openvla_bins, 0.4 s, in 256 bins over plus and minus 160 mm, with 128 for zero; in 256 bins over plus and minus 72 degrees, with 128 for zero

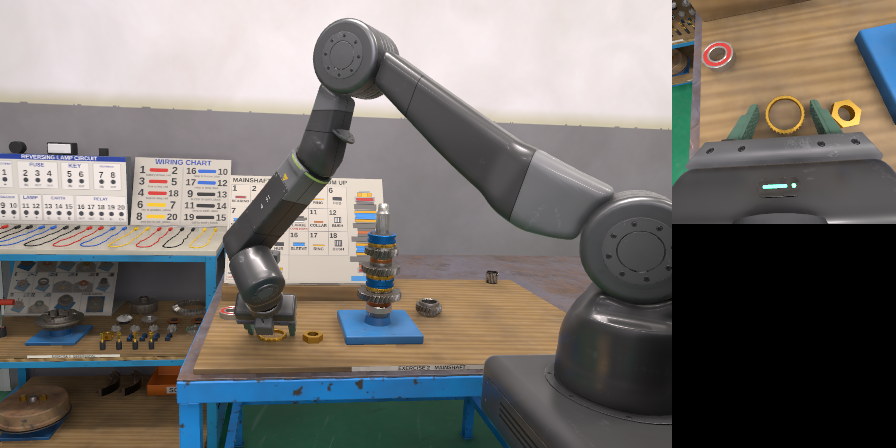R -131 215 998, 0 57 82, 100 3 -2, 73. Base. Camera 403, 3 -99 -16

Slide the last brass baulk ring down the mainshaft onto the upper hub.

128 128 128 128 128 128 107 128 128 128
